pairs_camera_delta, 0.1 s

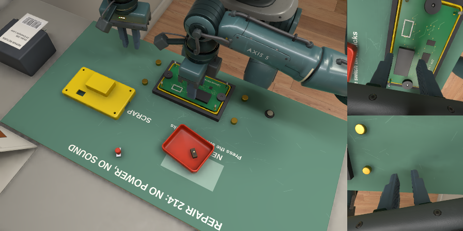R -114 -195 735, 0 48 88, -98 -17 10, 21. L 55 -71 669, 0 48 88, 47 -77 43, 40. Base. Camera 617, 0 -48 -88

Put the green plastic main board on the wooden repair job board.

R: position x=+1 y=-1 z=+0 | L: position x=+0 y=+5 z=+10 | base forward=+0 left=+0 turn_left=+0.0
